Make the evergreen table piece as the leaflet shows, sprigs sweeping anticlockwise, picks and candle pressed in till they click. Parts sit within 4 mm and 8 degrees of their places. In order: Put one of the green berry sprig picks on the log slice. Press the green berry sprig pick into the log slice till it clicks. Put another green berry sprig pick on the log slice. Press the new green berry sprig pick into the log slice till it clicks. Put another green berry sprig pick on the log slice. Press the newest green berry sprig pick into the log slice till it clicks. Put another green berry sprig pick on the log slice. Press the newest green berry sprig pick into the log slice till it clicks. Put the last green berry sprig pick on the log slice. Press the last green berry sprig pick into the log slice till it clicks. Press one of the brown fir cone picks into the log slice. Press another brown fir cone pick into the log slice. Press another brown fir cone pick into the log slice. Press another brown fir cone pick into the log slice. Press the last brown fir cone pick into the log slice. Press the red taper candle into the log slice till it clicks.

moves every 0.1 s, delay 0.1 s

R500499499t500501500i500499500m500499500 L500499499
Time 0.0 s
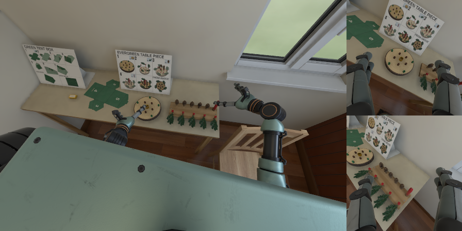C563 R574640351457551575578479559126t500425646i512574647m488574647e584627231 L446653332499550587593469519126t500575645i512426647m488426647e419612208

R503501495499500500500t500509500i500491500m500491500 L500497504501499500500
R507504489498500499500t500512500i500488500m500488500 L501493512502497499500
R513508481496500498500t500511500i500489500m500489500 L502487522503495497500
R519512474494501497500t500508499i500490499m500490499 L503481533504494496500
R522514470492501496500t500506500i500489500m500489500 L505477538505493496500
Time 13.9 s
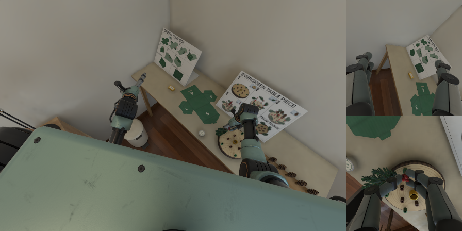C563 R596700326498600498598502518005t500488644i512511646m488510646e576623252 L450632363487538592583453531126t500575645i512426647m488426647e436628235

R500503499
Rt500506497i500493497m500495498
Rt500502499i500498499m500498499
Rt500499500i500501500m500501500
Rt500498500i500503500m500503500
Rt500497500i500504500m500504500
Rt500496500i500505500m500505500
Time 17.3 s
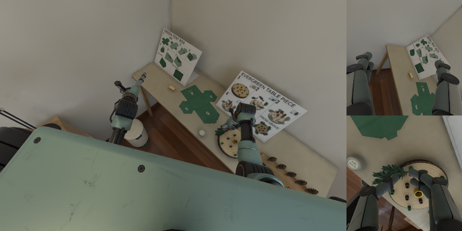C563 R592697326499600500598501518023t500480646i512519647m488522648e573624252 L450632364488538592583453531126t500575645i512426647m488426647e436628236

R519480477m500500499
R526484465500499500500i500495497m500496498
R531493457i500491495m500495498
R533498456500499500500i500491495m500496499
R534500457
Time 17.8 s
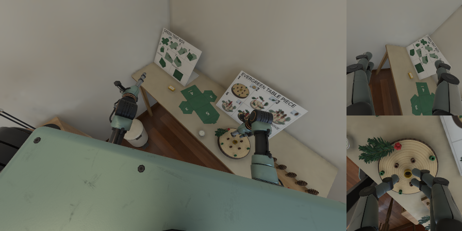C563 R604691310499600499598501519025t500479646i512522648m488521647e581626236 L450632363488538592583453531126t500575645i512426647m488426647e435628235

R534500458500499500500
R533500458
R533499457500499500500
R533499457
R533499457501499499500
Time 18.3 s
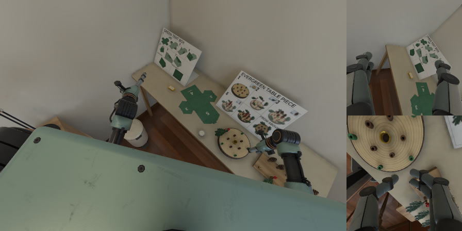C563 R623691286499600499598501521023t500479646i512520646m488520647e600620213 L450632364488538592583453531126t500575645i512426647m488426647e435628235

R532499457
R532499458500499500500
R533500458500499500500
R530500461
R525500467
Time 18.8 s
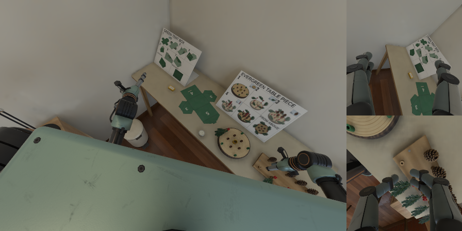C563 R641691264500600500598500522023t500479646i512520646m488520647e619600197 L450632364488538592583453531126t500575645i512426647m488426647e435628236

R519505474
R513511482
R507516489
R502517495500499499500
R499511498
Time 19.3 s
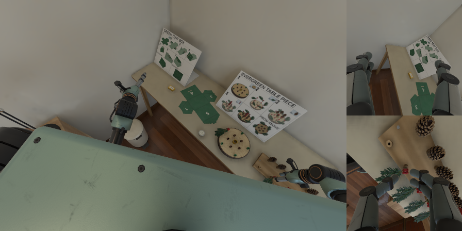C563 R649697253499600500597501522023t500479646i512520646m488520647e622594193 L450632364487538592583453531126t500575645i512426647m488426647e435628236

hold
R499499500
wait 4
R498499500
hold
hold
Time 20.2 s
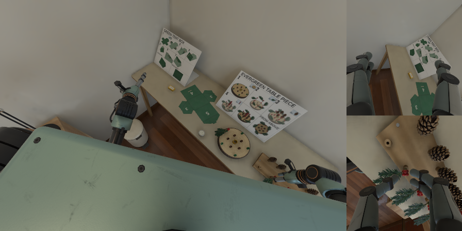C563 R649699253500600500597500523023t500479646i512520646m488520647e620597194 L450632364487538592583453531126t500575645i512426647m488426647e435628236

hold
R499504500
R499509500
R499511500
R499510500
R499506499
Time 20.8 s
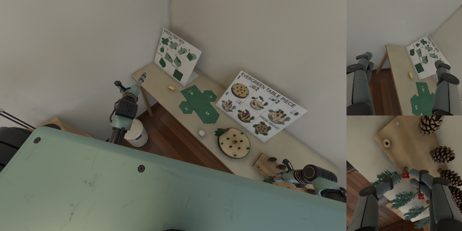C563 R649703253500600500597500523023t500479646i512520646m488520647e618601195 L450632364487538592583453531126t500575645i512426647m488426647e435628236

hold
hold
Rt500504500i500496500m500496500
Rt500505500m500495500
Rt500505500i500495500m500495500
Rt500505500i500495500m500495500
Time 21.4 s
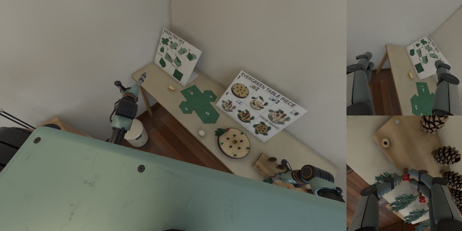C563 R649705253500600500597500523017t500482646i512517646m488517647e616602196 L450632364487538592583453531126t500575645i512426647m488426647e435628236

Rt500505500i500495500m500495500
Rt500505500i500495500m500495500
Rt500505500i500501500m500494500
Rt500504498i500497498m500497498
Rt500507496i500494497m500494497
